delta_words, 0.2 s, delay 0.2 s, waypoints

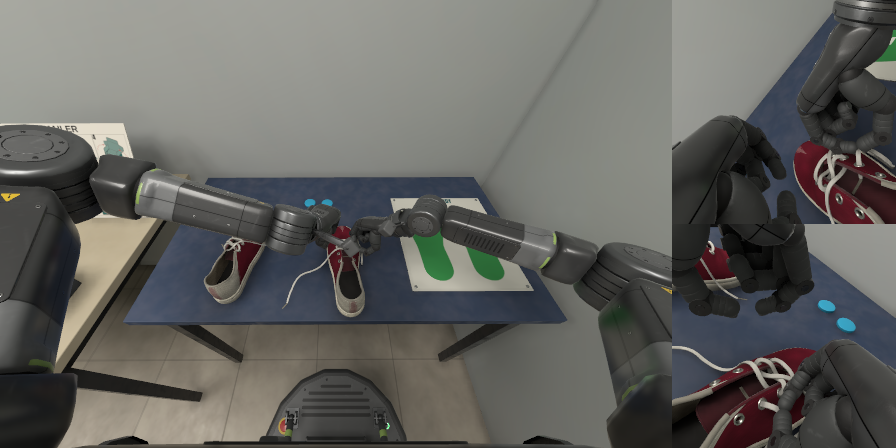R 62 524 356, -30 93 -22, -60 0 80, 0, tips 18 38 107, 19 51 109, 7 44 64, -10 42 58, -22 41 52. L -16 465 357, 3 99 15, -39 15 -91, 4, tips 17 -33 107, 18 -61 108, 6 -44 74, -10 -40 66, -21 -39 60. Base. Head 0 46. Camera 600, 0 76 65, 100 0 0

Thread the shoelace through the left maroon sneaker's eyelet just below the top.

R up 1t500505497i501495497m500500500r500500500l500500500 L right 23 down 20 near 17 tipaway 7 ccw 25 open 1t500501499i500500500m500500500r500500500l500500500 B500500500
